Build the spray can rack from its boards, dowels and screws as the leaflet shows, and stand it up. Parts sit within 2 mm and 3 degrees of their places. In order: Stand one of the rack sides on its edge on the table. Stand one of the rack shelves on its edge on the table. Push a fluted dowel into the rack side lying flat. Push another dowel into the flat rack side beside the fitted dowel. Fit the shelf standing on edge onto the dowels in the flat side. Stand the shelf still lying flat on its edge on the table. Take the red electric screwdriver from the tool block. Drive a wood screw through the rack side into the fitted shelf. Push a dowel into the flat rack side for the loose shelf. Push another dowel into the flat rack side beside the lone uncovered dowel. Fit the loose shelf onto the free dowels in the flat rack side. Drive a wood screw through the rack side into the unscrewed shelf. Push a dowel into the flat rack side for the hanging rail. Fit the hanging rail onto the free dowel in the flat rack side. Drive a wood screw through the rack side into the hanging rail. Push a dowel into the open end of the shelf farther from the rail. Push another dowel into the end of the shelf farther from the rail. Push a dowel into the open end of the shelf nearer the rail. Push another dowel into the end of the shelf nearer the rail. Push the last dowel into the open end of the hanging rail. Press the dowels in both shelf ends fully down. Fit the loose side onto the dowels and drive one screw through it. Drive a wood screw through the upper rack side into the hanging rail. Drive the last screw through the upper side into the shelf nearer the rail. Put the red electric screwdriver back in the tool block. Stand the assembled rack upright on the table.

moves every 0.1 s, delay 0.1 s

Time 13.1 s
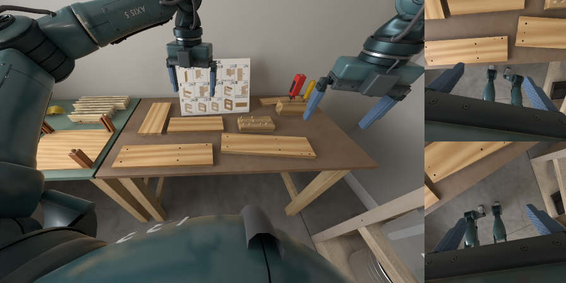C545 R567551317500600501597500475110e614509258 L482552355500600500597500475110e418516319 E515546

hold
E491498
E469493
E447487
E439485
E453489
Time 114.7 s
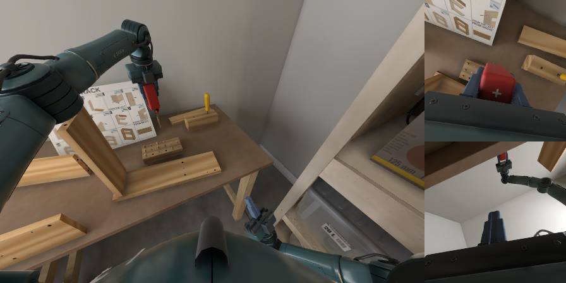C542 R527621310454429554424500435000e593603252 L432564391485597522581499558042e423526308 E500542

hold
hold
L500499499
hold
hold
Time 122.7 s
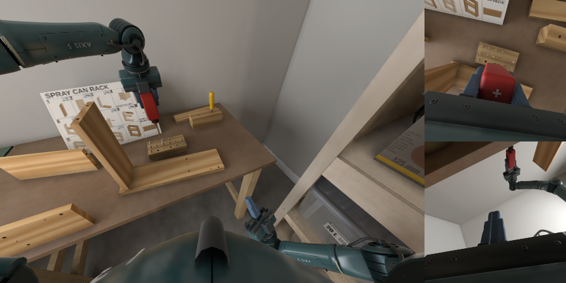C542 R527621310454429554424500435000e593600259 L438563369490597524591500541042e401510294 E500542

R500494500e500494501 L500493500e500494500
R500486500e500486501 L501484499e500485500
R500478500e501479500 L501477499e500478499
R500475499e502477500 L500474499e500477500
R501476499e502477500 L500475500e500477500
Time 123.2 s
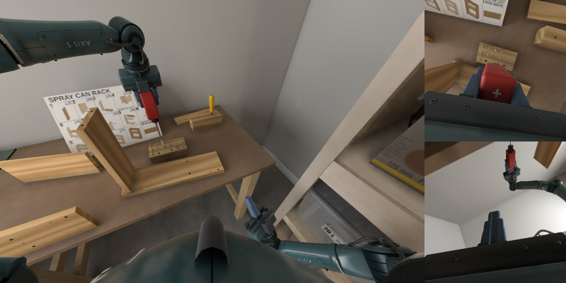C542 R527620310454429554424500435000e594601260 L439562369490597524591500541042e401511294 E500542

R500481500e498480500 L500480500e500479500
R500489500e496487500 L500488500e500485500
hold
hold
hold
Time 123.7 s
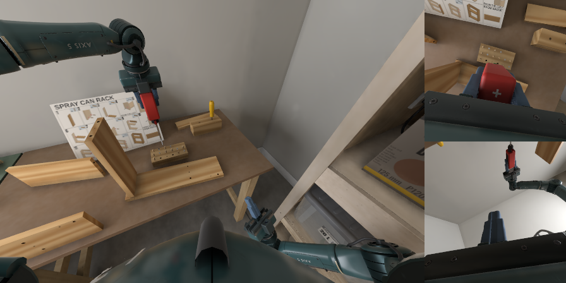C542 R527621309454429554424500435000e593600260 L438563369490597524591500541042e401510294 E500542

hold
hold
B500502500
B500506500
B499512500
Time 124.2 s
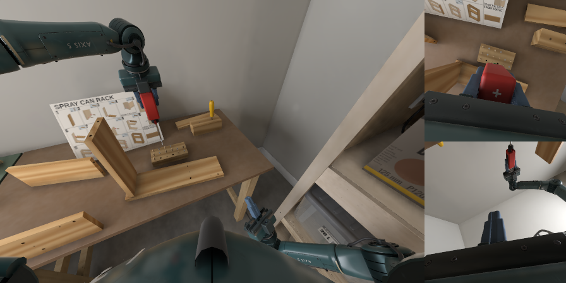C542 R527621309454429554424500435000e593600259 L438563369490597524591500541042e401510294 E500542

B499519500
B498524500
B498529500
B498533500
B498535500
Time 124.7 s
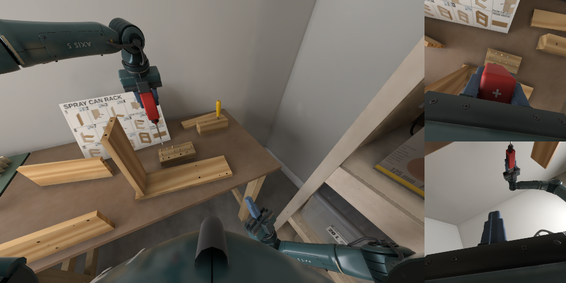C542 R527621309454429554424500435000e595600260 L438563369490597524591500541042e403510294 E500542

B497536500
B497536499
B497536499
B498534500
B498531500
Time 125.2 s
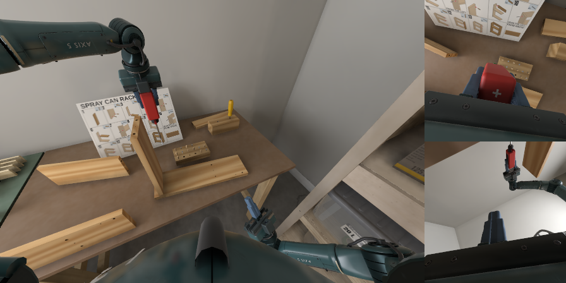C542 R527621309454429554424500435000e595600260 L438563369490597524591500541042e403510294 E500542

B498527500
B498522500
B499516500
B499510500
hold
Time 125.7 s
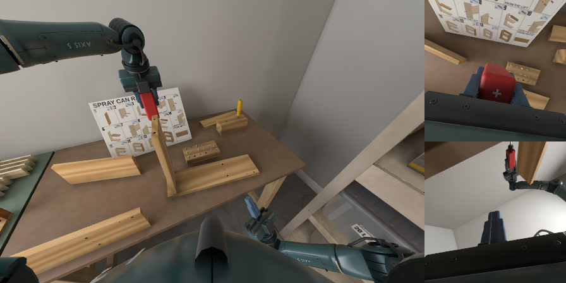C542 R527621309454429554424500435000e594600260 L438563369490597524591500541042e402510294 E500542

hold
hold
hold
hold
hold
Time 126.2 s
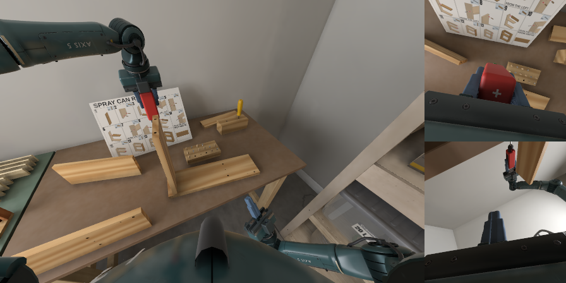C542 R527621309454429554424500435000e593600259 L438563369490597524591500541042e401510294 E500542

hold
R500493500497498505540 L491496496500503500500
R501485501494495510540 L481492492500506500500
R501476501491492517540 L472487485500510500500
R501470502489490522540 L472483478500514500500
R501467502487490524540 L485480468500516500500
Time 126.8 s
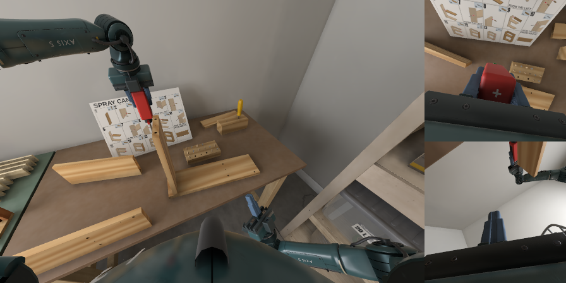C542 R528616310460428557429485431000e595599259 L432560366492597524594500534042e395510290 E500542

R502467502487489524540 L502478461500516500500
R500470502487489525540 L515478456500515500500
R497474503487489524534 L521478454499515500500e486492478
R491479503487489524500 L522478453499516500500e489491480
R486483503487489524500 L523477453499516500500e491493482
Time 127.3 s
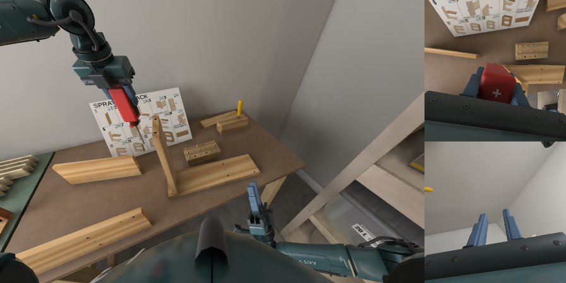C542 R527600311480429568460443428033e599596259 L432550346499596526600500506042e383508277 E500542

R480489503487489525500 L523478452500516500500e492495484
R475495503487489524500 L523478452500516500500e494494485
R471499503487489524500 L523478453499516500500e496492487
R469502503486489524500 L523477452499516500500e498491488
R469503503487489524500 L522478453499516500500e499490489
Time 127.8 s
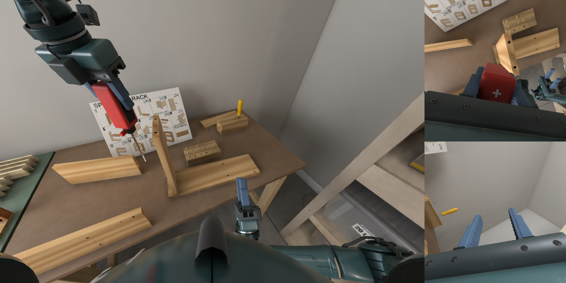C542 R515595313494443582509418443049e588603261 L444538320507597525597500475042e379504267 E500542

R468503502487489524500 L522478452500516500500e501489490
R467503502487489524500 L523478453499516500500e503487491
R467503502486489524500 L522478453499515500500
R467503503486489524500e473508502 L520480458499514500500
R467503502487489523500 L518483463500512500500
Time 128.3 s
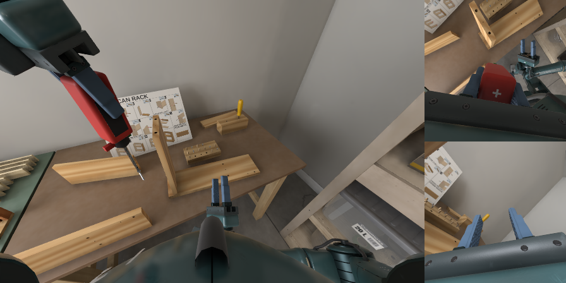C542 R500596314498460592550420467049e576608261 L454528298512597523587500451042e380499263 E500542

R466503502487489523500 L515486470500510500500
R466503502486489524500 L512488476499508500500
R466503502486488524500 L508492484499506500500
R466503502487489524500 L505495491
R466503501487489524500e479502501 L502497496
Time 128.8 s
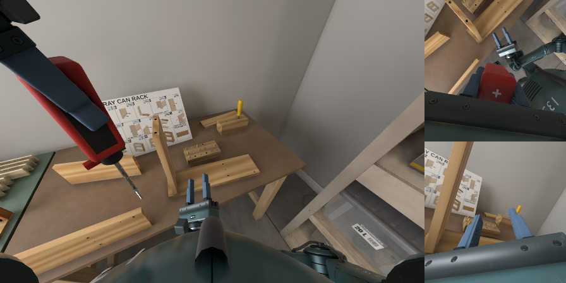C542 R482598316491481598584445497049e563611260 L461522284516597520578501437042e382494262 E500542

R466502501487489523500 L501498498
R468502501488489521500
R471502500489491519500
R477501500491493516500
R482501500493494512500
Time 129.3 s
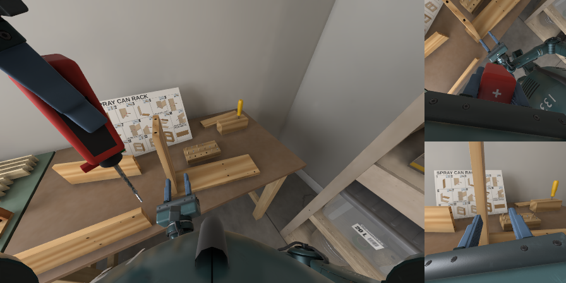C542 R466599316477496597596484522049e553612260 L461521282516597520577500436042e383494262 E500542

R488501500496495508500
R493500500497497505500
hold
hold
R500500500
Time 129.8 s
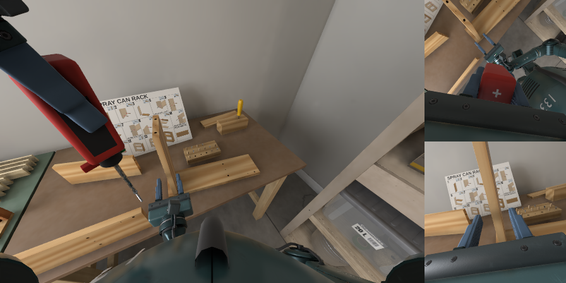C542 R460599316471500596596500529049e550612259 L461521282516597520577500436042e383494262 E500542

hold
R500500501
R499500505
R497500512e497496509
R494500521500500501500e494494513
R492500528e491493515 L500499500500501499500
R491500531e489493515
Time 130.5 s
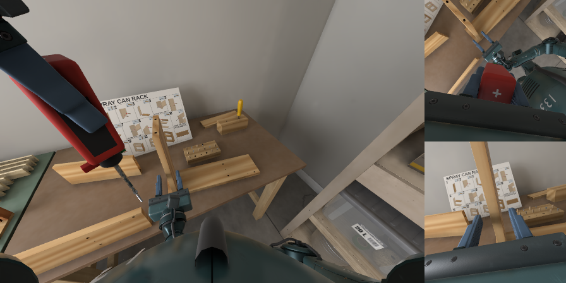C542 R458600321471500596596500529049e549611262 L461521282516597520577500436042e383494262 E500542

R491500531500500500500e489493515 L500499500500500500500
R493500527e490493513
R494499521 L500499500
R497500511500500500500
R499500504
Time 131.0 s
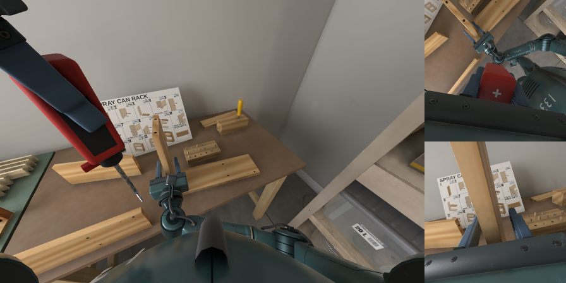C542 R454599335471500596596500529049e544607269 L461521283516597520577500436042e382494262 E500542

hold
R500500499500500500460
R500500499500500500460
R500500499500500500460
R500500500500500500463
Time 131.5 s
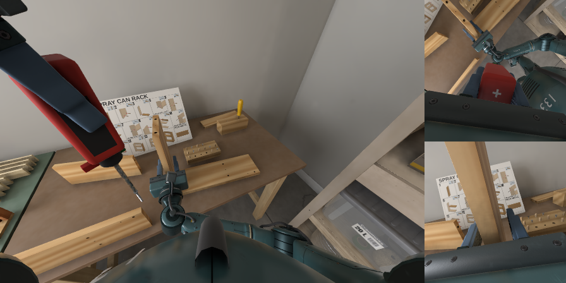C542 R454599336471500596596500529037e544607269 L461521283516597520577500436042e382494262 E500542

hold
hold
hold
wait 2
R500493500501500495500
R500487500503500491500
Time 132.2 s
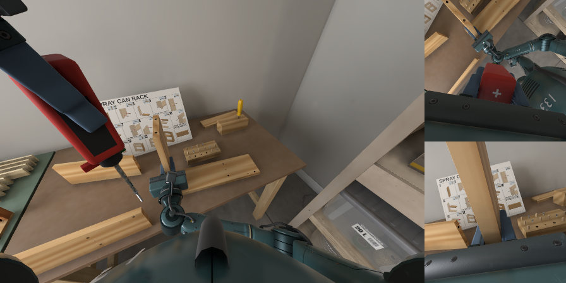C542 R454599336471500596596501529018e543607269 L461521283516597520577500436042e382494262 E500542

R500486500506500482500
R499490500510499474500
R500493500511499470500e504491516
R500496500511499469500e504491516
R500498500510500469500e502491514
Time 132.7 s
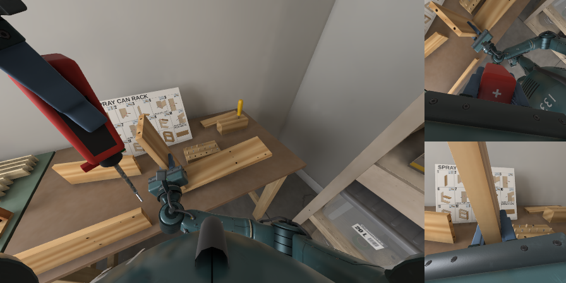C542 R454596336471500596591470528018e544605273 L461521283516597520577500436042e382494261 E500542

R500499500510500469500
R500499500510500469500
R500499500511499468500
R500500500511499468500
R500499500511500468500e501489514
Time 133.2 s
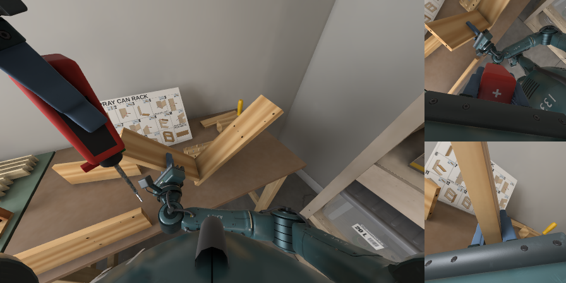C542 R454596336471500596563425520018e545601279 L461521283516597520577500436042e382494261 E500542

R500500500510500469500
R500499500510500469500
R500500500510500469500
R500499500510500470500e499489512
R500500499510500470500
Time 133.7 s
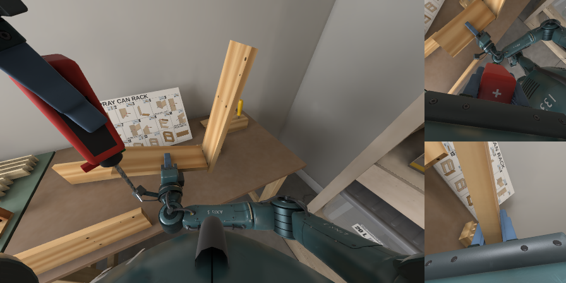C542 R454596336471500596517402505018e545597285 L461521283516597520577500436042e382494261 E500542

R500499500510500470500 L500499499
R500499500510500470500e498488512
R500499500509500470500
R500499500510500470500
R501499500509500472500
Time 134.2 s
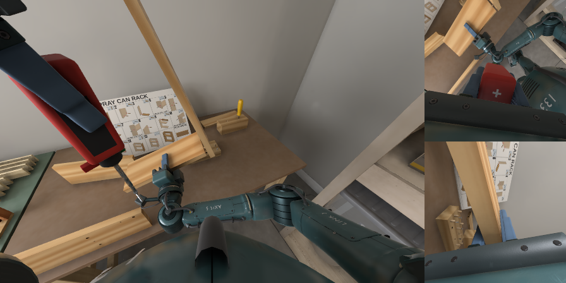C542 R454597336471500596465407490018e545591290 L461521283516597520577500436042e382494261 E500542

R501499500509500473500e497487510
R500499500509500474500
R500499500509500474500
R500500499509500475500
R500499499508500475500e495486509
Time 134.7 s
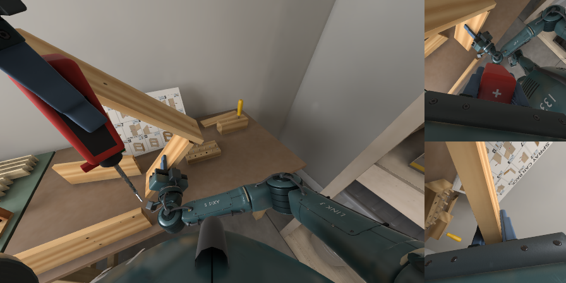C542 R454598336471500596424439477018e543585295 L461521282516597520577500436042e382494261 E500542

R500499500508500476500
R501500500507500478500
R501502500507500482500
R500503500506500485500
R500504500505500487500
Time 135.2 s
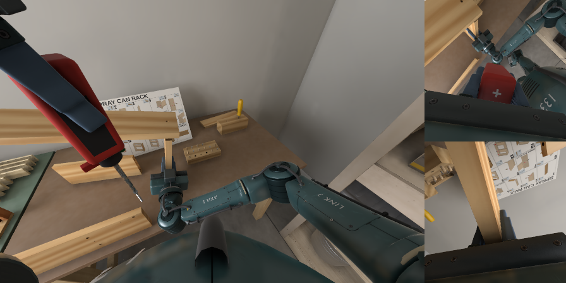C542 R454599336471500596406483472018e541578299 L461521283516597520577500436042e382494261 E500542

R500505499503500493500
R501506499501500499500
R501506500
hold
hold
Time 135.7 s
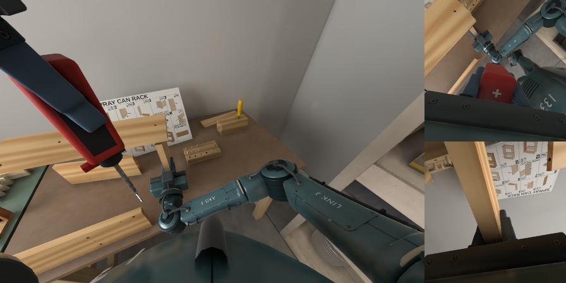C542 R453600336471499596404499471018e539577300 L461521283516597520577500436042e382494262 E500542

L498492508500497500500e502496498
L497483517500494500500e506493500
L497471527500490500500e511489504
L496464535500488500500e516486507
L495461539500486500500e519484507
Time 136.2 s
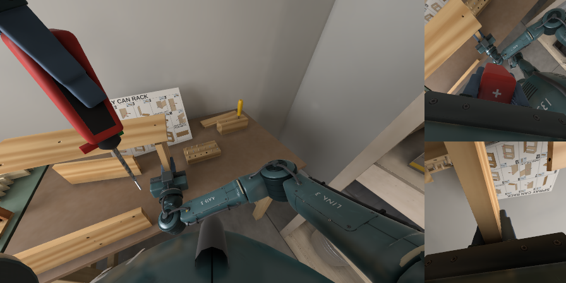C542 R453600336471499596404499471018e539577300 L460513290514597521583500444042e387490263 E500542

L494463540500485500500e521485508
L494471541501485500500e520487509
L494481543501486500500e518491510
L493494545500486500500e515496512
L493504546500486499500e513500514
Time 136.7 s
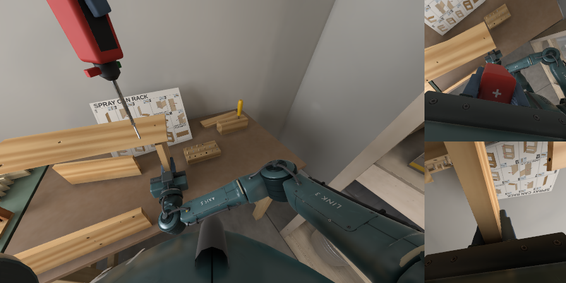C542 R453601336471499596404499471018e539577300 L458499309509597524594500465042e395485267 E500542

L494512543501487500500e509503514
L495516539501489500500e507504514
L496515531500491500500e506504512
L497511524500493500500e505503509
L498507517500495500500e504502506
